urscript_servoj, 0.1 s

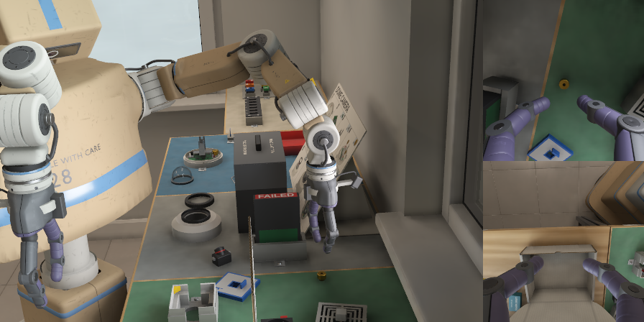R joints 144 15 -147 71 -75 58 2, 456 -318 1052, -1 0 -100, -59 81 0, 47, tips 0 -32 146, 0 31 147. L joints 114 22 -129 72 -67 28 -74, 492 296 853, -1 0 -100, 85 -53 0, 32, tips 0 24 146, 0 -24 147. Torso joints 410. Base. Camera 1188 -736 1526, -61 70 -36, 77 64 -6
servoj([2.5159, 0.2623, -2.5608, 1.2367, -1.3040, 1.0102, 0.0283]) # right
rq_move(160) # right
set_thumb([0.000, -0.032, 0.146]) # right
set_index([0.000, 0.031, 0.147]) # right
servoj([1.9950, 0.3839, -2.2503, 1.2491, -1.1666, 0.4932, -1.2875]) # left
rq_move(191) # left
set_thumb([0.000, 0.024, 0.146]) # left
set_index([0.000, -0.024, 0.147]) # left
set_torso([0.410])
set_base([0.000, 0.000, 0.0000])

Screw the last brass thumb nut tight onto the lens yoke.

servoj([2.5146, 0.2642, -2.5585, 1.2390, -1.3043, 1.0074, 0.0302]) # right
rq_move(159) # right
set_index([0.000, 0.032, 0.147]) # right
servoj([1.9204, 0.4019, -2.1971, 1.2369, -1.1686, 0.4191, -1.2995]) # left
rq_move(190) # left
set_thumb([0.000, 0.025, 0.146]) # left
set_base([0.000, 0.000, -0.0005])
